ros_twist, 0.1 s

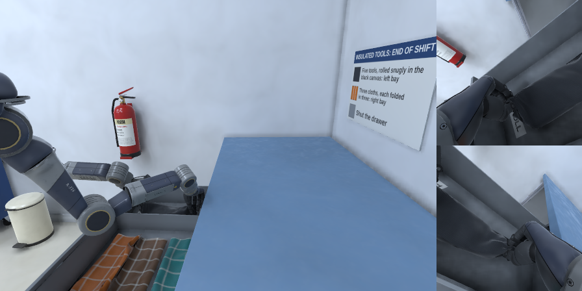R 597 -239 727, 0 0 -100, 86 51 0, 0, tips 14 39 125, 22 50 126, 5 49 125, -13 47 122, -28 49 110. L 492 -38 734, 1 -1 -100, -86 -51 0, 0, tips 19 -44 122, 22 -58 126, 5 -47 126, -12 -47 121, -27 -49 110. Base. Camera -21 -868 1282, 76 58 -30, 60 -80 -4

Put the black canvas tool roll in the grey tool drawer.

right_twist: {linear: {x: 0.031, y: 0.012, z: -0.013}, angular: {x: 0.00, y: 0.00, z: 0.00}}
right_gripper: {position: 0.000}
right_thumb: {thumb_x: 0.000, thumb_y: 0.000, thumb_z: 0.000}
right_index: {index_x: 0.000, index_y: 0.000, index_z: 0.000}
right_middle: {middle_x: 0.000, middle_y: 0.000, middle_z: 0.000}
right_ring: {ring_x: 0.000, ring_y: 0.000, ring_z: 0.000}
right_little: {little_x: 0.000, little_y: 0.000, little_z: 0.000}
left_twist: {linear: {x: 0.020, y: 0.022, z: -0.019}, angular: {x: 0.00, y: 0.00, z: 0.00}}
left_gripper: {position: 0.000}
left_thumb: {thumb_x: 0.000, thumb_y: 0.000, thumb_z: 0.000}
left_index: {index_x: 0.000, index_y: 0.000, index_z: 0.000}
left_middle: {middle_x: 0.000, middle_y: 0.000, middle_z: 0.000}
left_ring: {ring_x: 0.000, ring_y: 0.000, ring_z: 0.000}
left_little: {little_x: 0.000, little_y: 0.000, little_z: 0.000}
cmd_vel: {linear: {x: 0.000, y: 0.000}, angular: {z: 0.00}}
